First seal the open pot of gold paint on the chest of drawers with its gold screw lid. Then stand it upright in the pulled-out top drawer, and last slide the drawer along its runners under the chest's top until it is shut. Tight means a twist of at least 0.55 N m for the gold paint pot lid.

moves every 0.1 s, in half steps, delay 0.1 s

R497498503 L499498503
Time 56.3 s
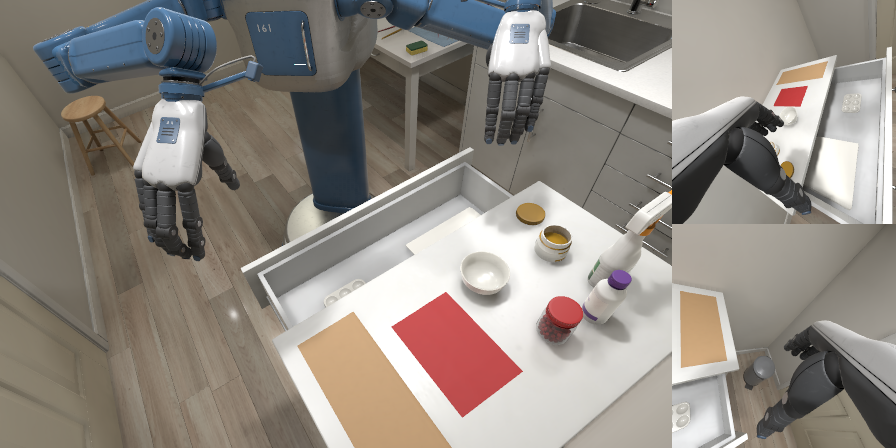C548 R428622369500600500475500403136t521485675i530648677m506649678r482650673l460647646e344586462 L569633438499600500525500597136t521515675i530352677m506351678r482350673l460353646e619644541

hold
L497498503
Re505498497 Le498492505
R499498503e505494497 Le495488509
R500498504e504490498 Le495486513
Re504492498 Le493486514
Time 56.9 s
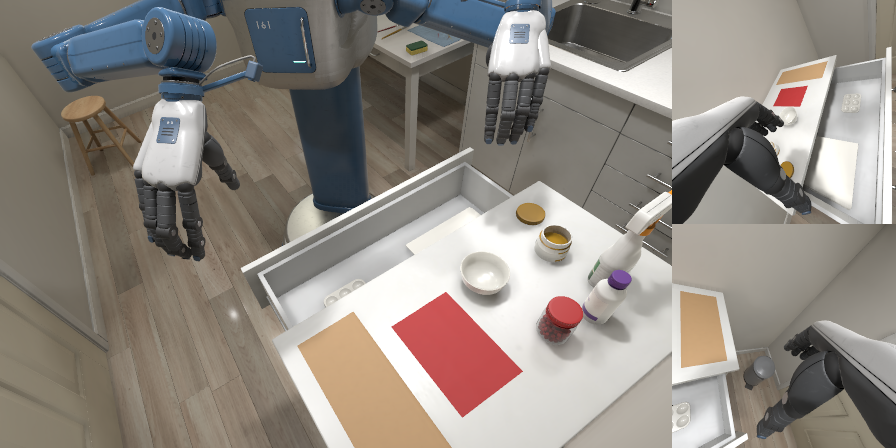C548 R428622369500600500475500403136t521485675i530648677m506649678r482650673l460647646e343584461 L569633438499600500525500597136t521515675i530352677m506351678r482350673l460353646e618642543

Re502488499 Le492484517
Re502486499 Le491482519
Re502486499 Le491480519
Re502484499 Le490478522
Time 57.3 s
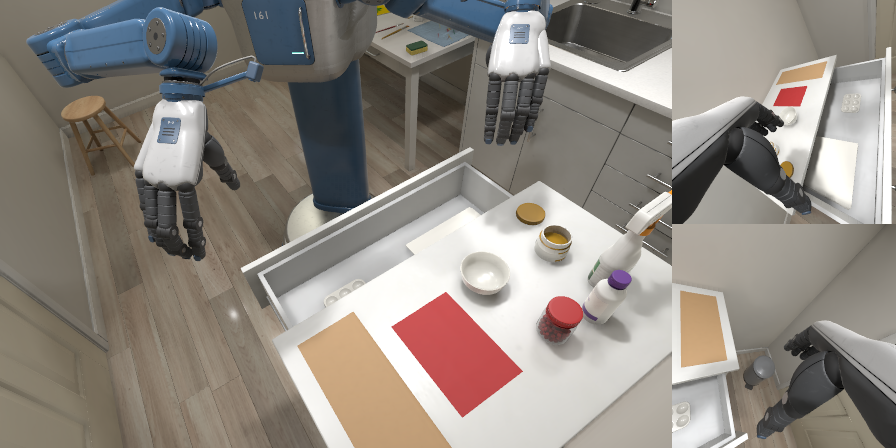C548 R428622369500600501475500403136t521485675i530648677m506649678r482650673l460647646e343581462 L569633438499600500525500597136t521515675i530352677m506351678r482350673l460353646e616639547

Re502482499 Le489474523
Re502482499 Le487472524
R497500503e502482499 Le487472524
Re502480499 Le487472524
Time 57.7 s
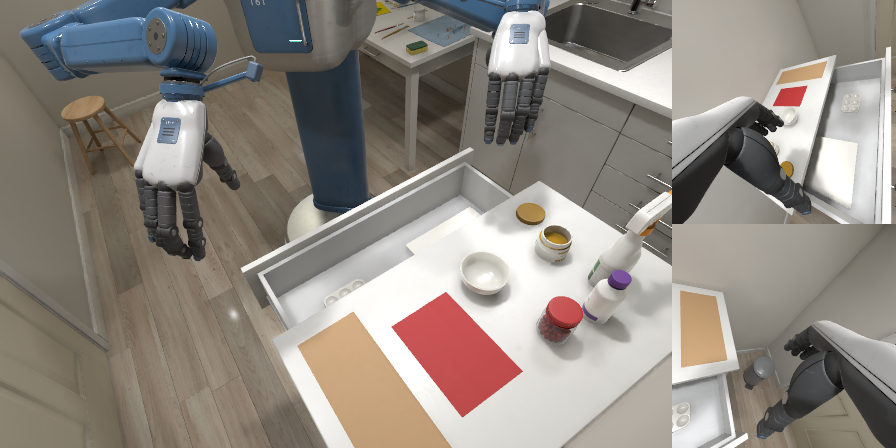C548 R428622369500600500475500403136t521485675i530648677m506649678r482650673l460647646e342577462 L569633438499600500525500597136t521515675i530352677m506351678r482350673l460353646e614633552

Re504480498 Le488472521
Re504482498 Le488472521
Re504482500 Le487472519
Re504482500 L497496503e489472518
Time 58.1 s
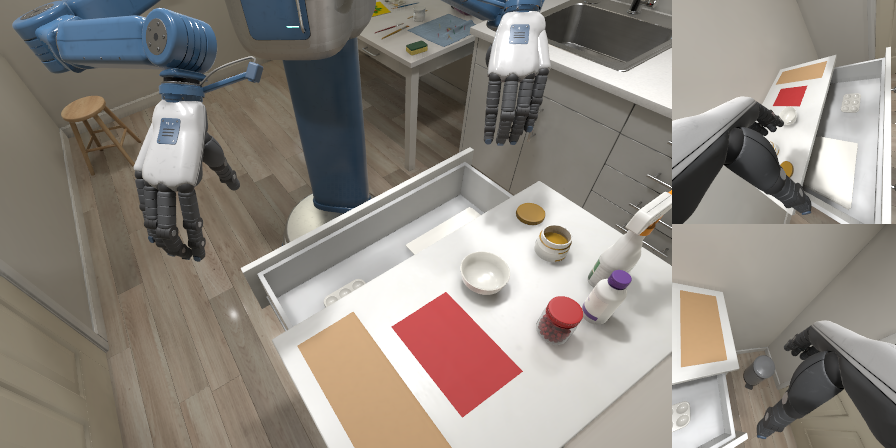C548 R428622369500600500475500403136t521485675i530648677m506649678r482650673l460647646e341572462 L569633438499600500525500597136t521515675i530352677m506351678r482350673l460353646e611628557

Re504484500 Le490474516
Re504484500 Le491476513
R499496503e506486499 Le492478510
R499496503e506490499 Le494480507
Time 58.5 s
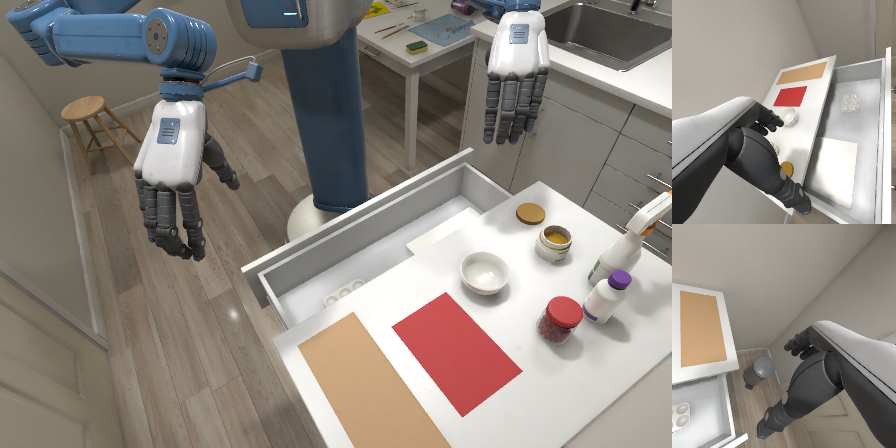C548 R427622369500600500475500403136t521485675i530648677m506649678r482650673l460647646e341569463 L569633438499600500525500597136t521515675i530352677m506351678r482350673l460353646e608623561

Re506492499 L497494503e495484504
Le498488501
hold
hold
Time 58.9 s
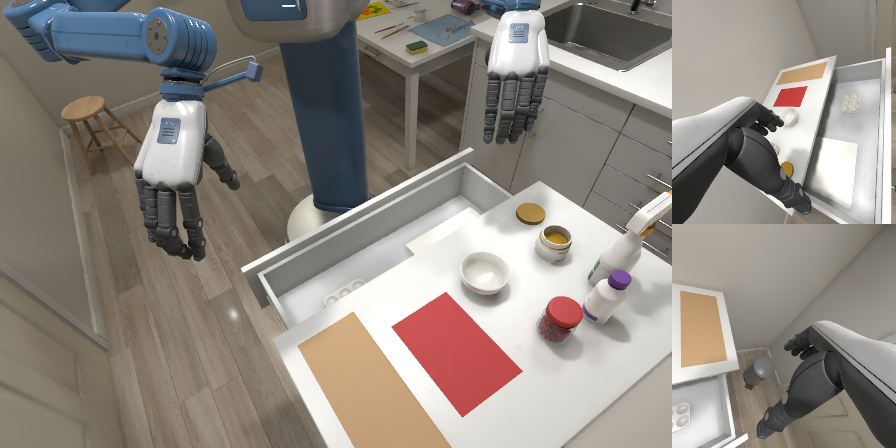C548 R428622369500600500475500403136t521485675i530648677m506649678r482650673l460647646e341567463 L569633438499600500525500597136t521515675i530352677m506351678r482350673l460353646e607620562

hold
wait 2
Li501500500r500505501
Li502500500m501500500r500533498l502518507
Li503500500m502500500r502580471l506560504
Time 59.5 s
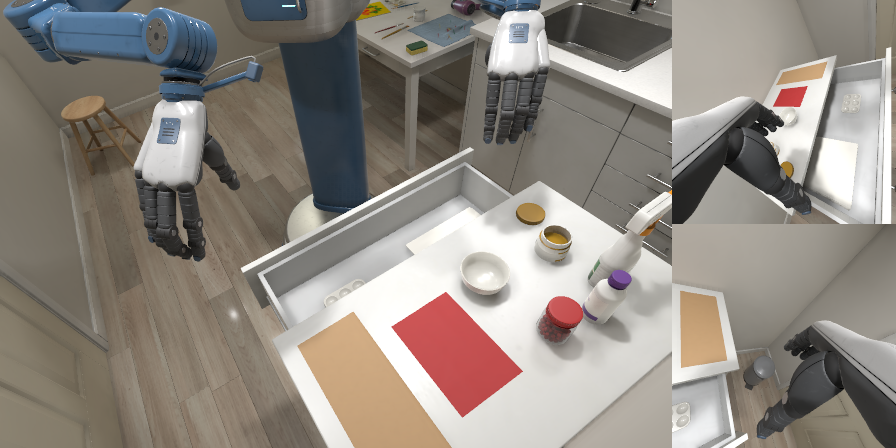C548 R428622369500600500475500403136t521485675i530648677m506649678r482650673l460647646e341567463 L569633438499600500525500597136t521515675i531352677m506351678r482376672l462366652e607620562

Lm503500500r503581436l510587471
Lr502548429l507565435
Lr501512455l503526442
Lr501501484l500501474
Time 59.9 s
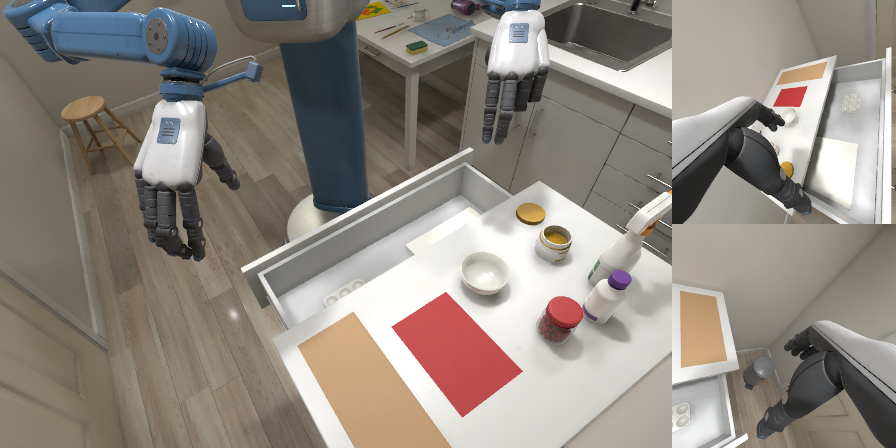C548 R428622369500600500475500403136t521485675i530648677m506649678r482650673l460647646e341567463 L569633438499600500525500597136t521516675i533352677m509351678r485443597l469446591e607620562

Lr501499496l501500495
L501498502500498500500t500498501i501505501m500502500r501499498l501499495
L507502497500492500500t500494501i501509501m500506500
L513508490500484500500t500491501i500511500m500509500
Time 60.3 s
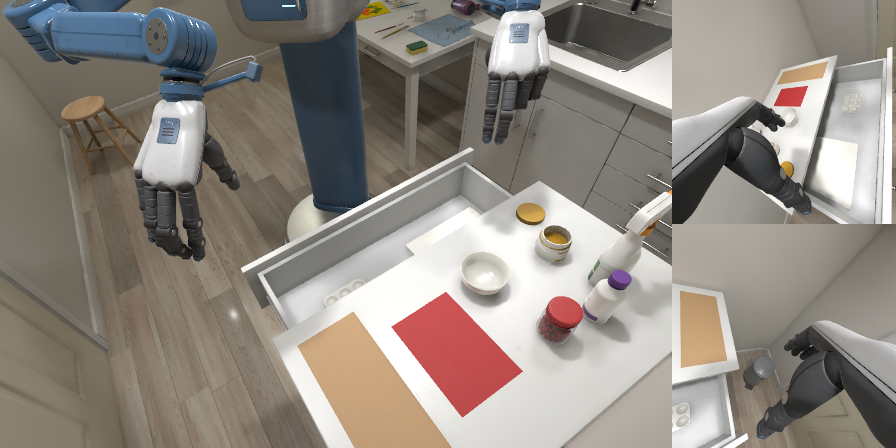C548 R428622369500600500475500403136t521485675i530648677m506649678r482650673l460647646e341567463 L569633438499600500523500597136t521514676i534358678m509354678r486442594l470445586e607621562

L518514483500478500500t500489501i500510500m500510500
L523518478499472498500t500489501i500509500m500510500
L527522477499466498500i500509500m500511500
L529526473497462499500i500510500m500511500
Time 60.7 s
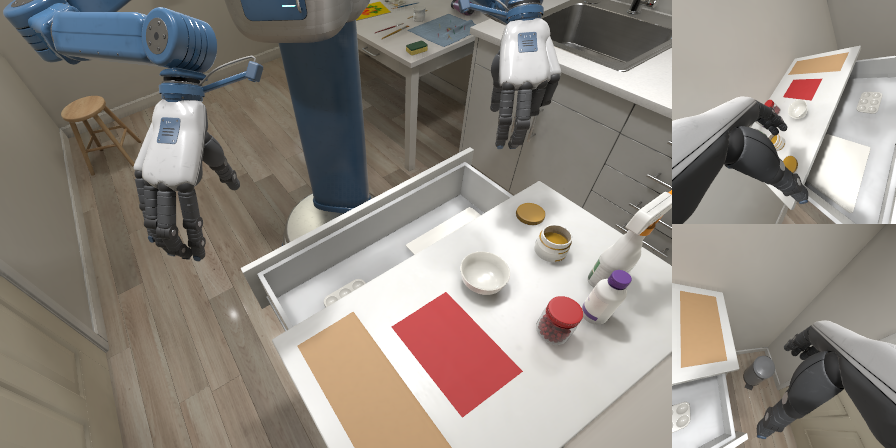C548 R428622369500600500475500403136t521485675i530648677m506649678r482650673l460647646e341567463 L574637433499600501503499600109t521499679i534371678m509367678r486442594l470445585e606622560

L529528473497460499500t500499498i500511500m500511500
L529532473499462498500t500495499i500505500m500510500
L529534473499462498500t500492500i500505500m500505500e496510473
L529538473499462498500t500490500m500505500e494510472
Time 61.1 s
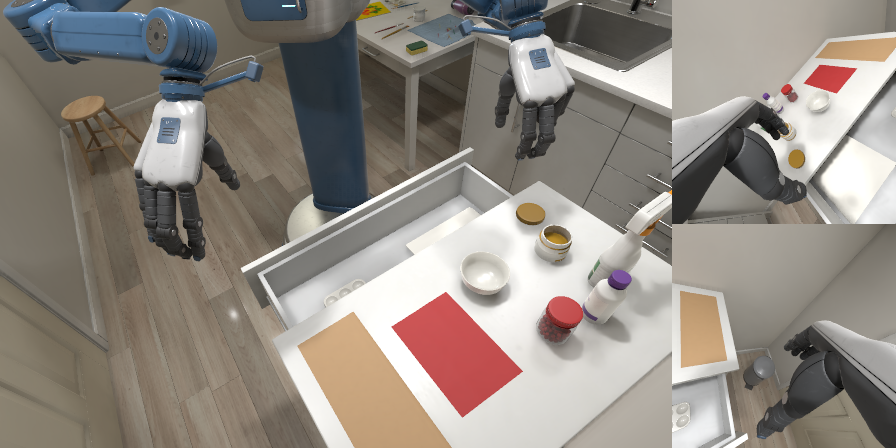C548 R428622369500600500475500403136t521485675i530648677m506649678r482650673l460647646e341567463 L581645427499600501475499597093t521494677i534380678m509380678r486442594l470445585e605626556

L528542474498462496500t500490500e491516471
L526548475498462496500t500496500i500503500m500504500r500500499l500500499
L524554476499462498500t500501500i500501500m500501500r499500500
L525560477499460498500t500499500
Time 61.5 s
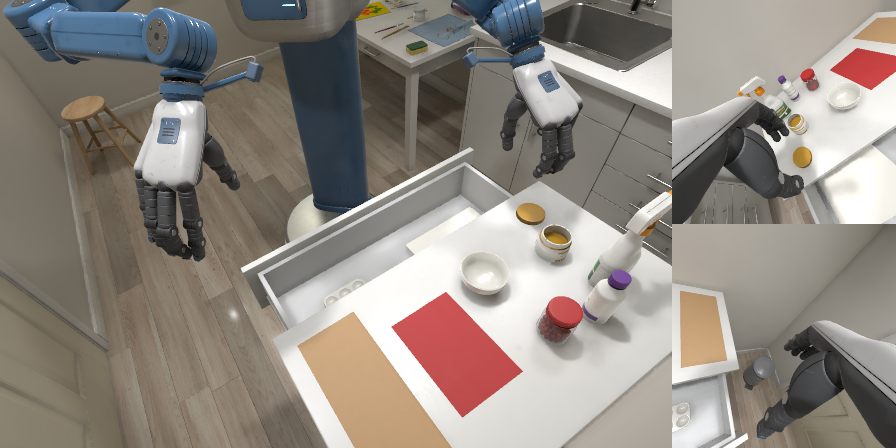C548 R428622369500600500475500403136t521485675i530648677m506649678r482650673l460647646e341567463 L587655421499600501450499587082t522487677i534384678m509384678r486443593l470444584e602630551

L523568478499462498500t500494500i500502500m500502500r500500499
L520574482499464498500t499500500i500499500m500499500r500501500l501500500e471534471
L515578484499466498500t500499500e470534474
L510574489498472496500r500500501e470532479
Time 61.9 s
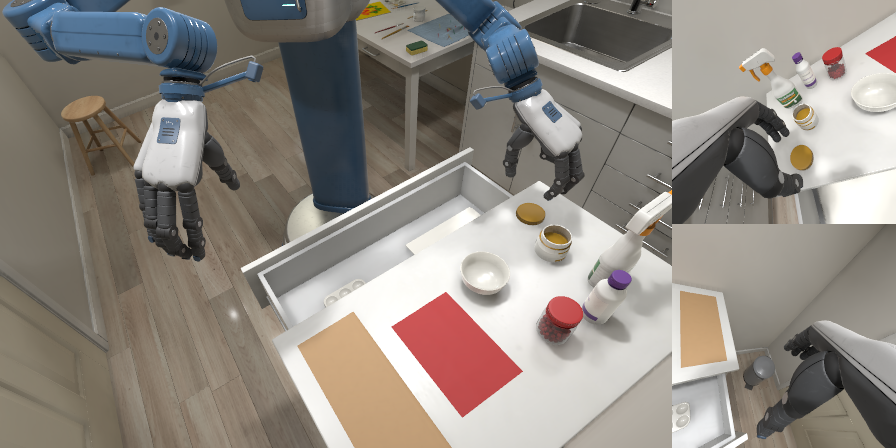C548 R428622369500600500475500403136t521485675i530648677m506649678r482650673l460647646e341567463 L592673416499600501427499568081t521485677i534383678m509383678r486443594l470444584e596637546

L506562495498480496500
L502548499499486498500
R498496505 L500534500499490498500
L498520501497494499500
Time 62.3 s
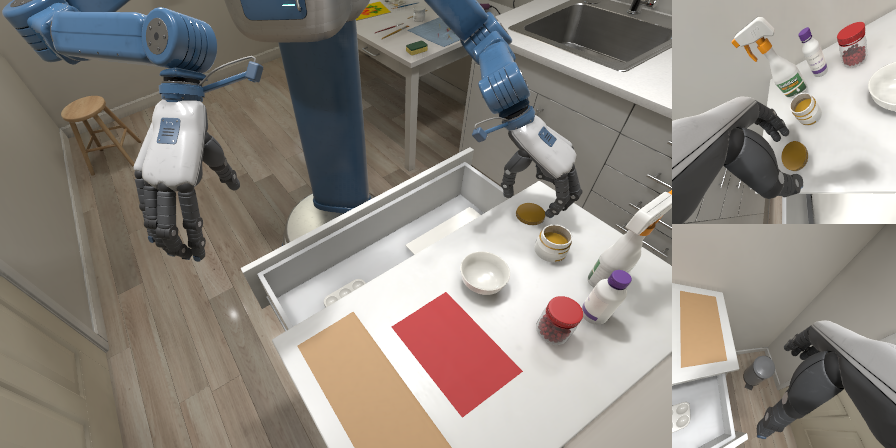C548 R428622369500600500475500403136t521485675i530648677m506649678r482650673l460647646e341567463 L593682415500600501421500561080t521484677i534383678m509383678r486443594l470444584e591642544

L499508503
L499500503500498500500
hold
hold
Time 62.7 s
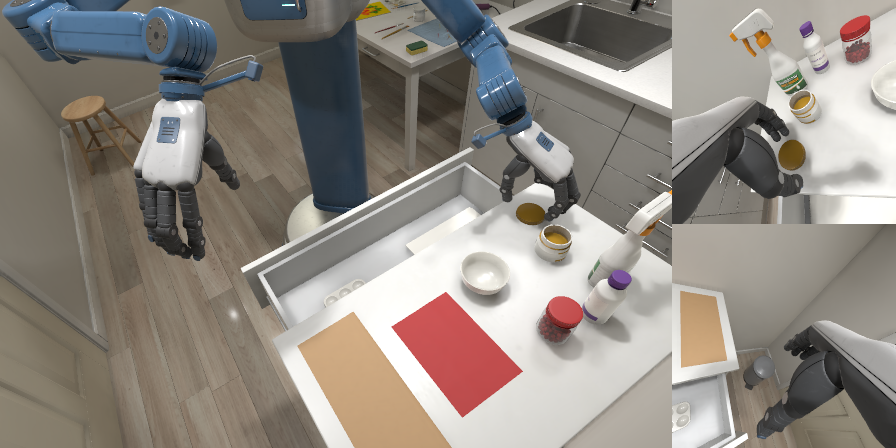C548 R428622369500600500475500403136t521485675i530648677m506649678r482650673l460647646e341567463 L593684415500600500420500560080t521484677i534383678m509383678r486443594l470444584e590643544

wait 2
L498494505
hold
L498494505
hold
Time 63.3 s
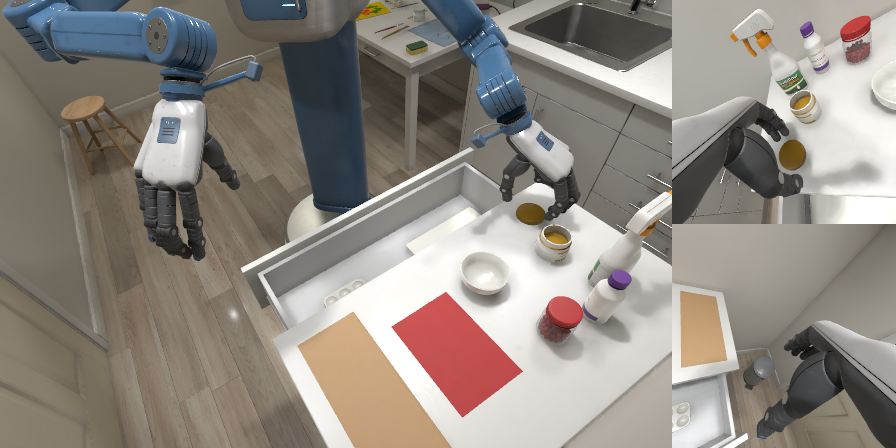C548 R428622369500600500475500403136t521485675i530648677m506649678r482650673l460647646e341567463 L593683415500600500420500560080t521484677i534383678m509383678r486443594l470444584e590643544

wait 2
L501498502t500499500i500501500m500501500
L504502500t500494500i500503500m500503500r500500498l500500499
L507504501t500499500i500501500m500501500r500500499l500500501
L507504501t500496500i500502500m500502500l501500500
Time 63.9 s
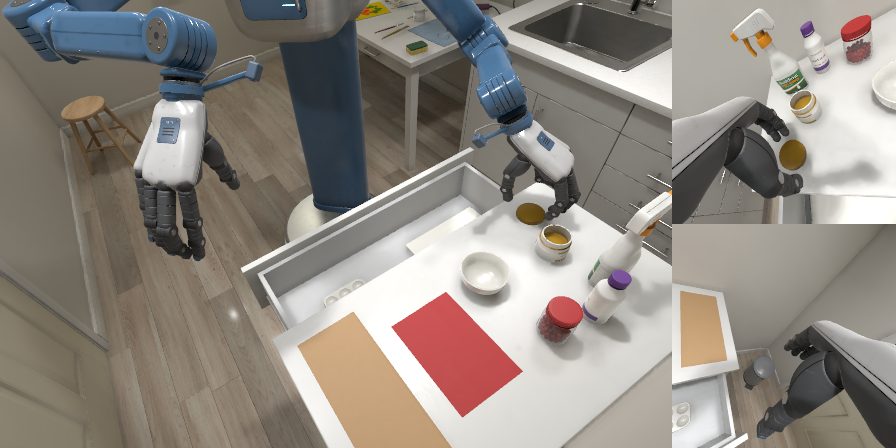C548 R428622369500600500475500403136t521485675i530648677m506649678r482650673l460647646e341567463 L594684415500600501420500560075t521481677i534385678m509384678r486443593l470444584e590643544

L507504501t500501500i501500500m501500500r500500501l500500501
L507504501i501500500
L507506501i500499500
L507506501i499500500
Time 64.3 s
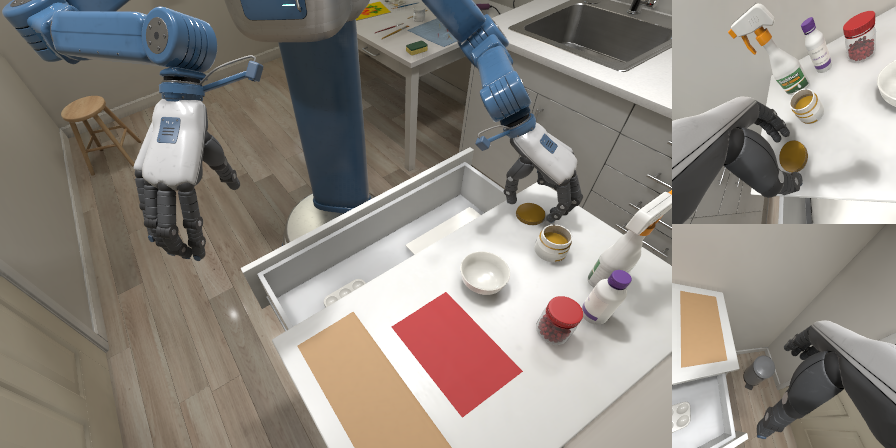C548 R428622369500600500475500403136t521485675i530648677m506649678r482650673l460647646e341567463 L596685415500600500420500560075t521482677i534385678m509385678r486443594l469445585e590643545

L505506502m499500500
L501506502
L499508503
L499508503
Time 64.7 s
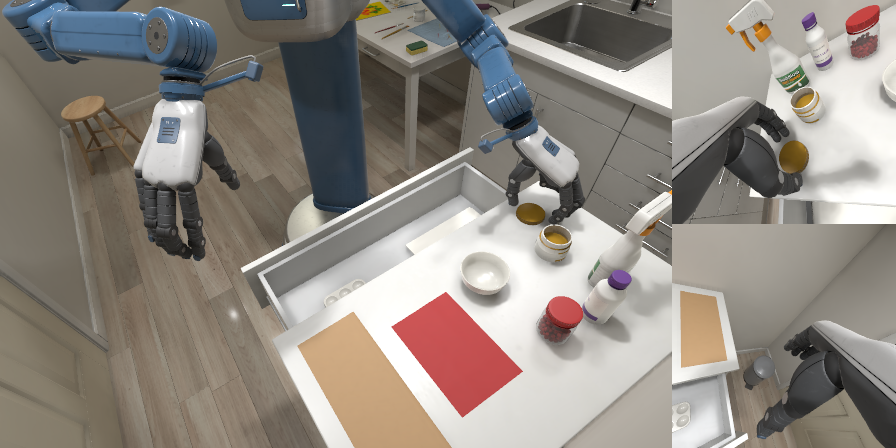C548 R428622369500600500475500403136t521485675i530648677m506649678r482650673l460647646e341567463 L597687415500600500420500560076t521482677i533385678m509385678r486443594l469445585e590643545

L499508503e503498497
L499508503
L499508503
L499496503
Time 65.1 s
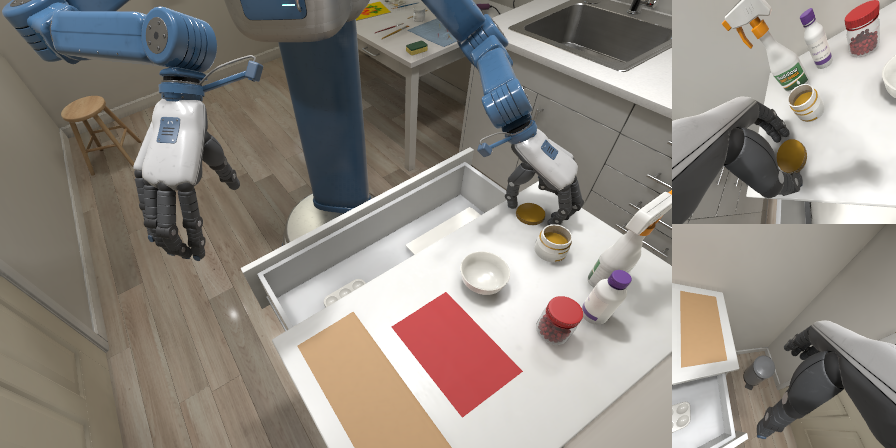C548 R428622369500600500475500403136t521485675i530648677m506649678r482650673l460647646e341567463 L597689415500600500420500560076t521482677i533385678m509385678r486443594l469445585e590643545

hold
hold
hold
L497496503
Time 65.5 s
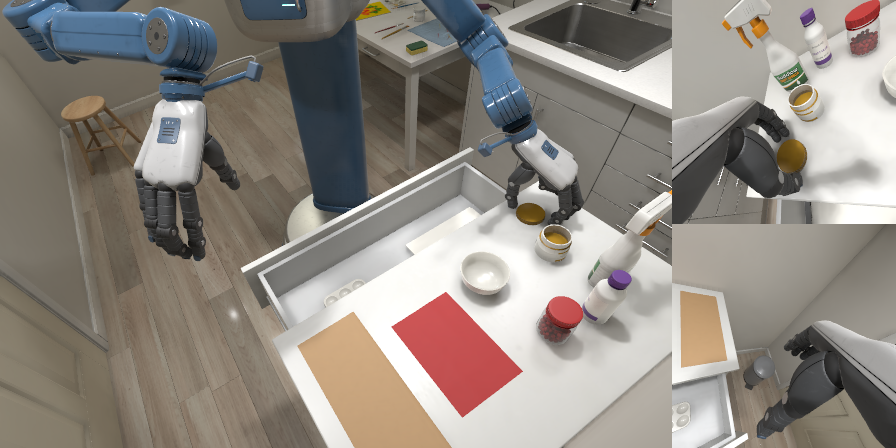C548 R428622369500600500475500403136t521485675i530648677m506649678r482650673l460647646e341567463 L597689415500600500420500560076t521482677i533385678m509385678r486443594l469445585e590643545

hold
Lt500497500i500503500m500503500
Lt500495500i500505500m500505500
L499498503t500495500i500505500m500505500
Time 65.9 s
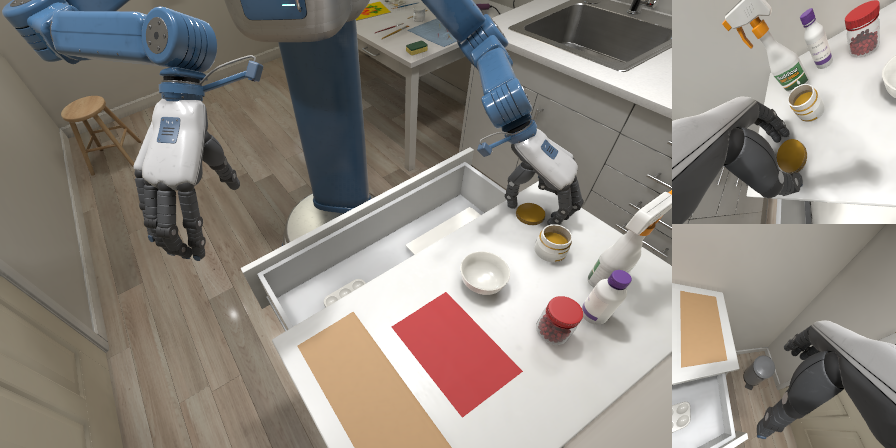C548 R428622369500600500475500403136t521485675i530648677m506649678r482650673l460647646e341567463 L597689415500600500420500560073t521481677i533387678m509386678r486443594l469445585e590643545

Lt500496500i500505500m500505500
Lt500496500i500505500m500505500
Lt500496500i500505500m500505500
Lt500496500i500505500m500505500
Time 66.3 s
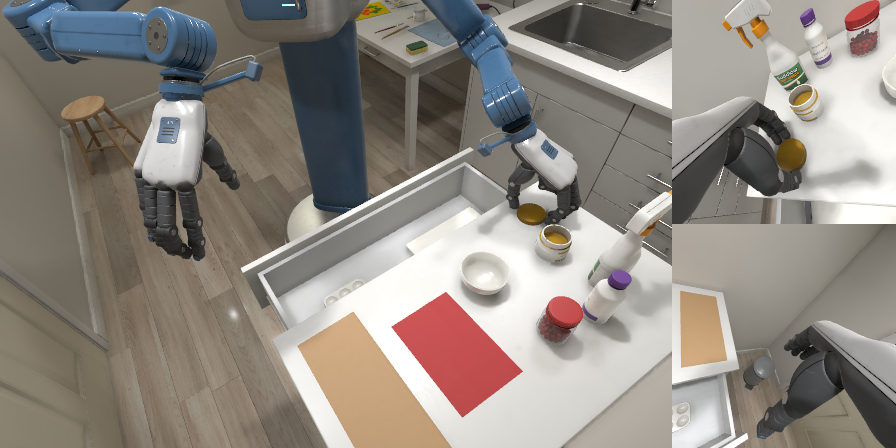C548 R428622369500600500475500403136t521485675i530648677m506649678r482650673l460647646e341567463 L597689415500600500420500560062t521477677i533393678m508393678r486443594l469445585e590643545

Lt500500499i501500500m500505500
Li500499500m500505500
Lt500499500i500501500m501500500
Lt500488499i499506499m500503499r500500498l501500498
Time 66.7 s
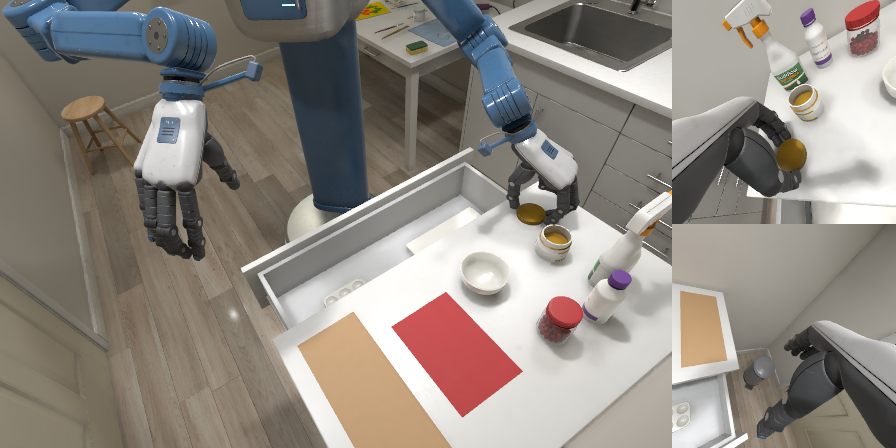C548 R428622369500600500475500403136t521485675i530648677m506649678r482650673l460647646e341567463 L597689415500600500420500560060t521478676i534394678m509398678r486443594l469445585e590643545

Lt501476497i499512498m500508497r500500496l501500496
Lt502467493i498517497m499515495r500500496
Lr500500496l501499496
Lt503468493i498518497m500515496r500500496l501499496
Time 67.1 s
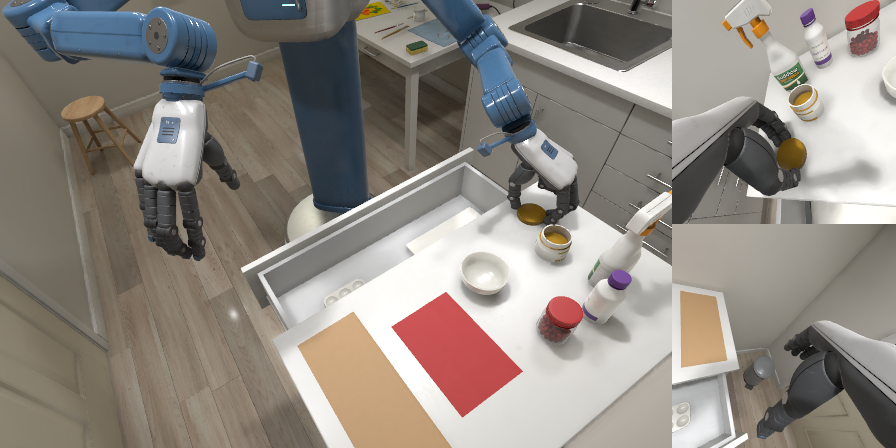C548 R428622369500600500475500403136t521485675i530648677m506649678r482650673l460647646e341567463 L597689415500600500420500560055t521473676i534395678m508399677r486443590l470444581e590643545

Li498518496r500499496
Lr500499496l500499497
Lr500499496l500499497
hold
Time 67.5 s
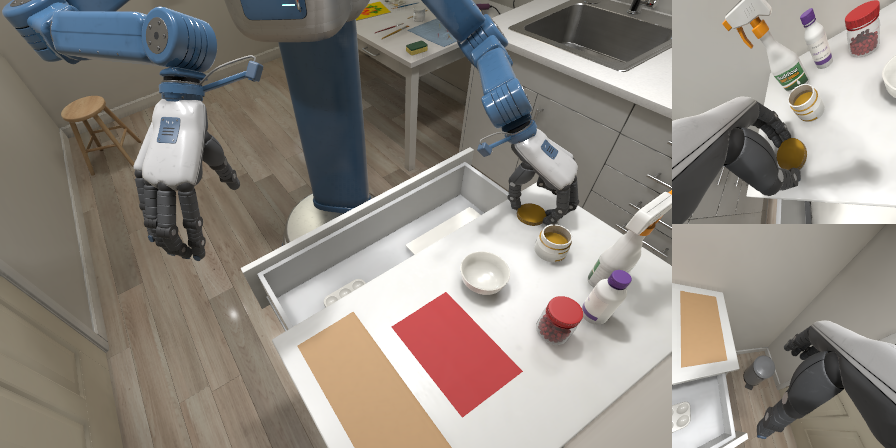C548 R428622369500600500475500403136t521485675i530648677m506649678r482650673l460647646e341567463 L597689415500600500420500560055t521474677i534396678m509399678r486443585l470443577e590643545

L499490503r499499497l500499497
L499474503500496500500
L498452501500492500500r499498498l500499498
L499430498500488500500
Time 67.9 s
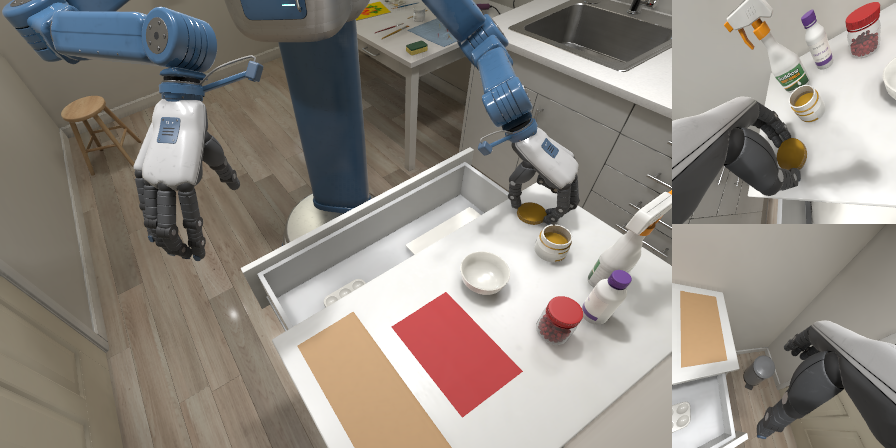C548 R428622369500600500475500403136t521485675i530648677m506649678r482650673l460647646e341567463 L597686415500600500419500558055t521474677i534396678m509399678r486442581l469441574e590643544

L499420494500482500500
L500424485500474500500r500498498e502498428
L500436476502466499500e497500413
L503452468502464499500e489502406
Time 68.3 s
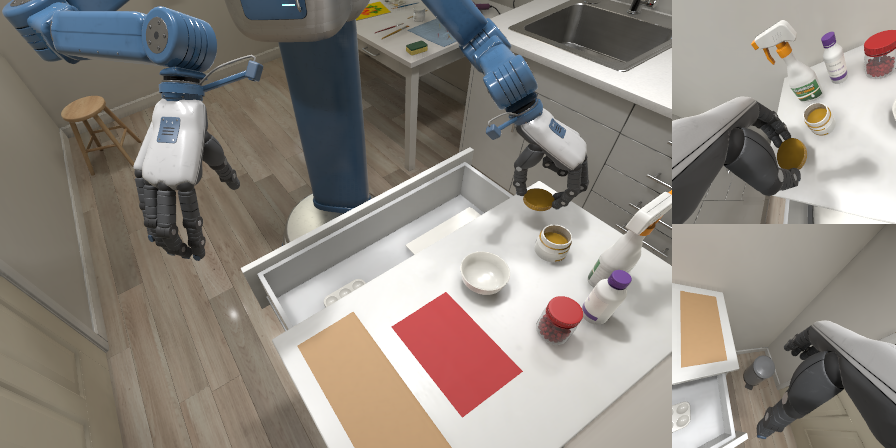C548 R428622369500600500475500403136t521485675i530648677m506649678r482650673l460647646e341567463 L597671412500600499411500546055t521474677i534396678m509399678r486440580l469441573e590643533

L502466466502464499500e483504406
L502476466502464499500e480502410
L502482466500466500500
L501488469500470500500
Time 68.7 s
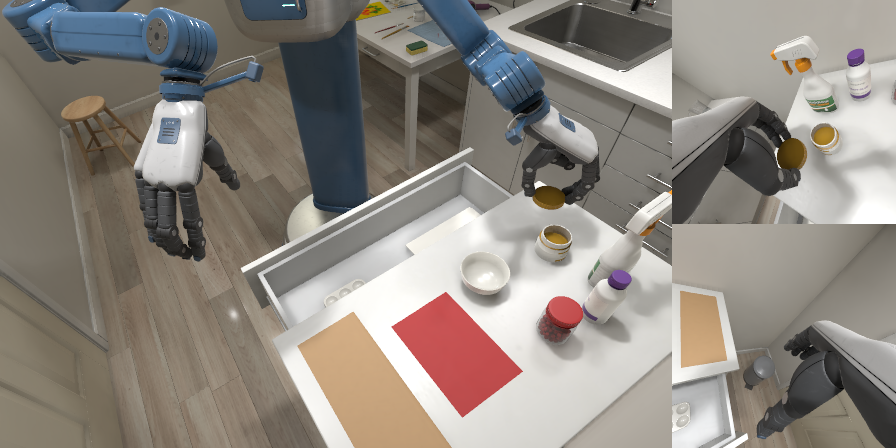C548 R428622369500600500475500403136t521485675i530648677m506649678r482650673l460647646e341567463 L598665404500600500402500518055t521474677i534396678m509399678r486439579l469441572e586644516

L497490470500476500500e497484437
L495492474499484498500e550442455
L500494485499488498500e592402471
L505498497500490500500e583406479
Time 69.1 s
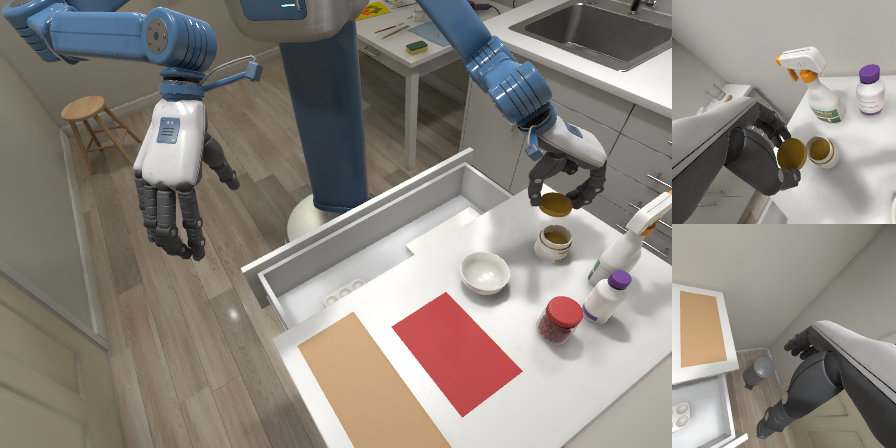C548 R427622369500600500475500403136t521485675i530648677m506649678r482650673l460647646e341567463 L598664399501600499400501505055t521474677i534396678m509399678r486439579l469441572e594634507

L507498501501492502500e544444480
L501498502502494504500e512478483
L498496501e499494487
hold
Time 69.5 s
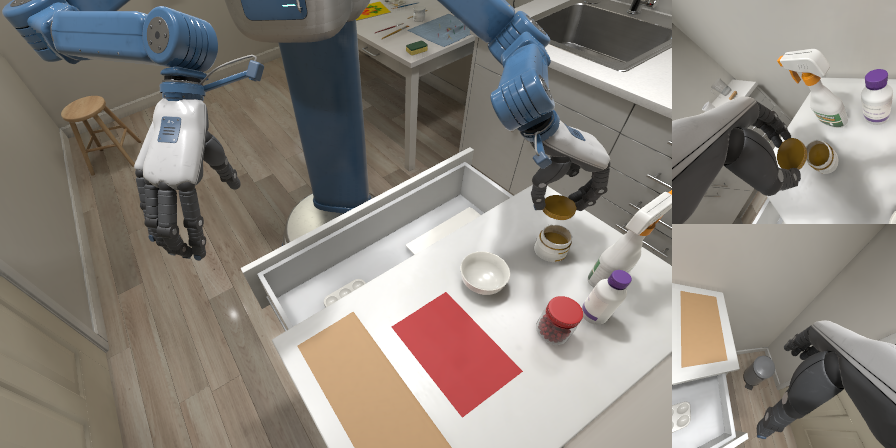C548 R428622369500600500475500403136t521485675i530648677m506649678r482650673l460647646e341567463 L599665398500600500400500499055t521474677i534396678m509399678r486439579l469441572e600626505

hold
hold
hold
L499502494496500502500
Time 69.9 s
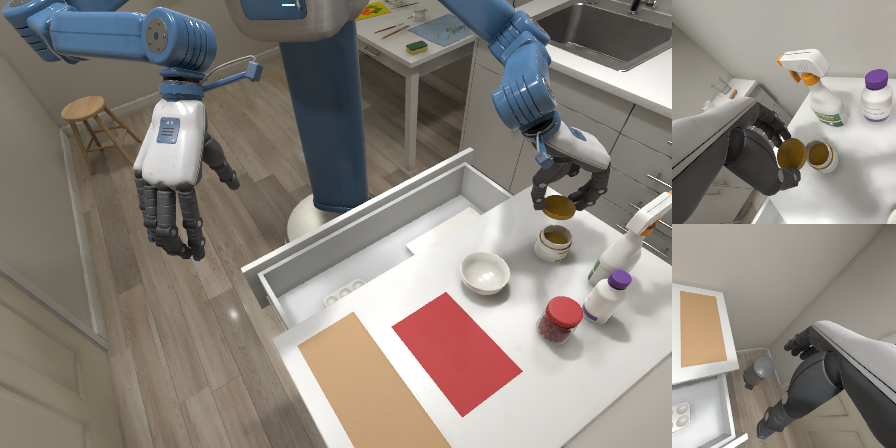C548 R428622369500600500475500403136t521485675i530648677m506649678r482650673l460647646e341567463 L599664398500600500400500499055t521474677i534396678m509399678r486439579l469441572e600626505

L499510483493500508500
L500520471488500512500
L502524466487500515500
L501524473490500511500
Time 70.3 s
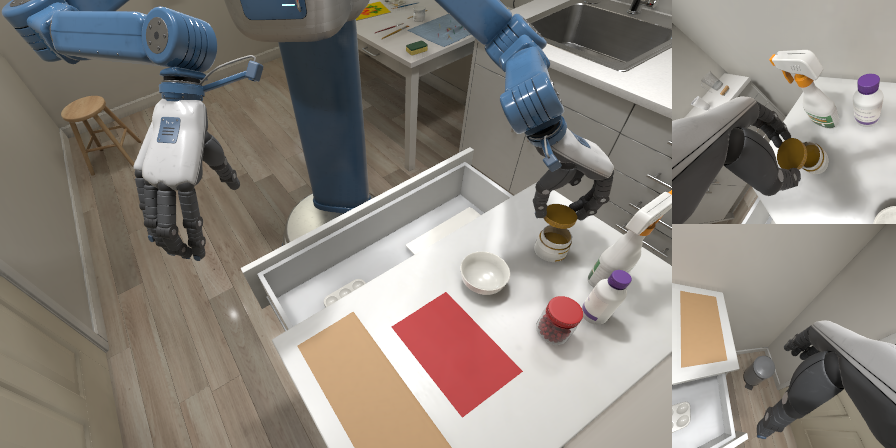C548 R428622369500600500475500403136t521485675i530648677m506649678r482650673l460647646e341567463 L599669392492600494400492499055t521474677i534396678m509399678r486439579l469441572e597629505

L500518487494500505500
L498512496496500502500
L498508501
L499504503
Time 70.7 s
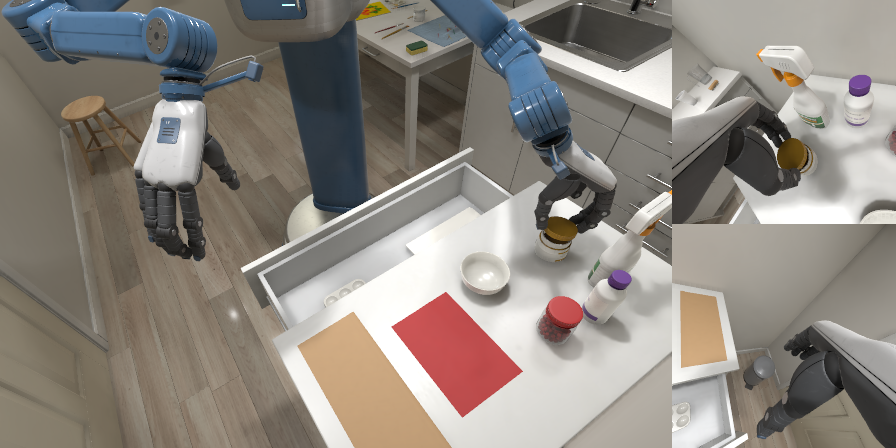C548 R428622369500600500475500403136t521485675i530648677m506649678r482650673l460647646e341567463 L599672389489599491401489499055t521474677i534396678m509399678r486439579l469441572e595631505

hold
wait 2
L497498503
L497502503
L496504502
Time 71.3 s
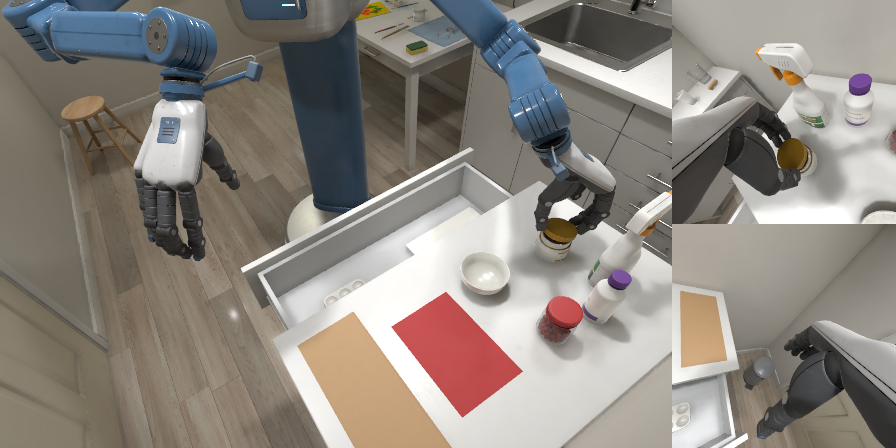C548 R428622369500600500475500403136t521485675i530648677m506649678r482650673l460647646e341567463 L599673389489599491401489499055t521474677i534396678m509399678r486439579l469441572e595631505

L496502500
L493498499
L493496499
L493498499501500497500
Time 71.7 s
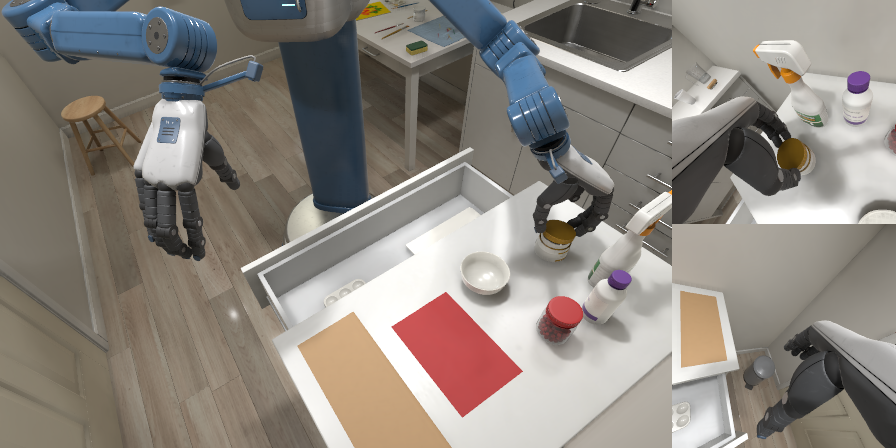C548 R428622369500600500475500403136t521485675i530648677m506649678r482650673l460647646e341567463 L598674389489599491401489499055t521474677i534396678m509399678r486439579l469441572e595632505

L493500499507500490500
L493502499510500484500
L494500496512500483500
L496504500508500490500
